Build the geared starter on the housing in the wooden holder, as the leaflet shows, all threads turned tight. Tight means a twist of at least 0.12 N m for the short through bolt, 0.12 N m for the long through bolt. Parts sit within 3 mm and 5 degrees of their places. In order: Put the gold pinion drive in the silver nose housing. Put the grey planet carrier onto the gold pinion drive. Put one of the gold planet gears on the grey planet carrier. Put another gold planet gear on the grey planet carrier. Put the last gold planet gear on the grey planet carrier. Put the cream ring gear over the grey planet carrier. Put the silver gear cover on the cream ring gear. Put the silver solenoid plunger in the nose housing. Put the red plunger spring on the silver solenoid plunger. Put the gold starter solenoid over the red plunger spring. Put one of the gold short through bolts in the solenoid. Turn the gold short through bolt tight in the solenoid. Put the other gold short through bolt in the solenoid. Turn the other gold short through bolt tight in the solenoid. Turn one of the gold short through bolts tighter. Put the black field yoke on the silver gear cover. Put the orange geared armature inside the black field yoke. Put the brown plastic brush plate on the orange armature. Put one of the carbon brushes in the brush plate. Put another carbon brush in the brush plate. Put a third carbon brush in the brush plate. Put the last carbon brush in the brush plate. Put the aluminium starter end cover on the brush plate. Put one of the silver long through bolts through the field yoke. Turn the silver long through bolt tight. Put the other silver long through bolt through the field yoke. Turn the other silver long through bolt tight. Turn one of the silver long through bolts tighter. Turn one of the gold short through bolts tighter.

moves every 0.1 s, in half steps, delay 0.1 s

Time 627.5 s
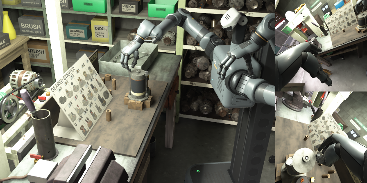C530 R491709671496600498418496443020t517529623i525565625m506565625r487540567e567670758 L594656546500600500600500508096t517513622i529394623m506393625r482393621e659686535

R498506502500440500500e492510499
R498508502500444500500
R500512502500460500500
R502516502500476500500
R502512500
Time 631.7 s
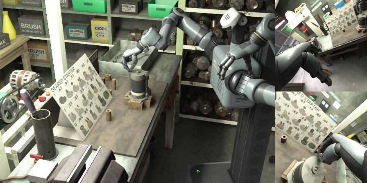C530 R490712669496600501403495526000t519539622i524549622m506560626r486543557e559665746 L594656546500600500600500508096t517513622i529394623m506393625r482393621e659685535

Rt501521491
Rt500514494i500497498m500488494r500499502
Rt499501499i501507501m500497497r500498506
Rt498491502i501513502m500503499r500499507
Rt498489501i501514502m500504498r500499505
Rt497488501r500499505
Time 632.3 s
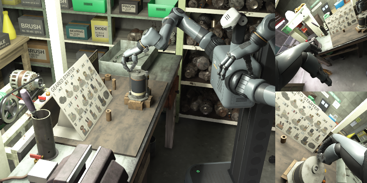C530 R490712670496600501404495526005t519538622i524555623m506562625r487541562e559665746 L594656546500600500600500508096t517513622i529394623m506393625r482393621e659685535

Rt498494501m500502500
Rt500499500i500501500
R500498496500498500500 L502500498
R502486496
R502474498t500501500
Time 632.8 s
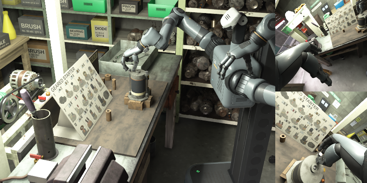C530 R491712671496600502404496526021t517528624i525565624m506565625r487540566e559665746 L594656546500600500600500508096t517513622i529394623m506393625r482393621e659686535

R500480500 L500500500
R500492500
R500498502e504492498 L498500500
hold
hold
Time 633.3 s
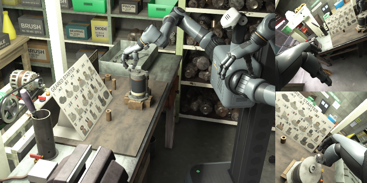C530 R491709670496600502403496526020t517529624i525565624m506565625r487540566e559663745 L594656546500600500600500508096t517513622i529394623m506393625r482393621e659686535

hold
R500492500500482500500
R498484502500464500500
R500484504500448500500
R500488504500436500500
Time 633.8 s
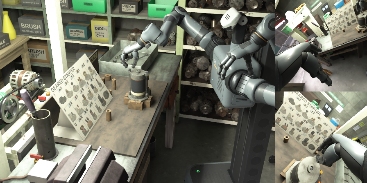C530 R491707670496600501401496513020t517529624i525565624m506565625r487540566e561664748 L594656546500600500600500508096t517513622i529394623m506393625r482393621e659685535

R498492504500432500500
R498494502500432500500e523512530
R498496502500432500500
R500496502500432500500
R500498504500432500500
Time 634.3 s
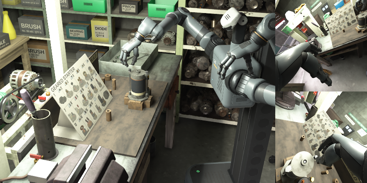C530 R491705671496600499411496454020t517529624i525565624m506565625r487540566e567667757 L594656546500600500600500508096t517513622i529394623m506393625r482393621e659685535

R498500504500432500500
R498500502500432500500
R498500500500432500500e476514484
R498500500500432500500
R500500502500430500500
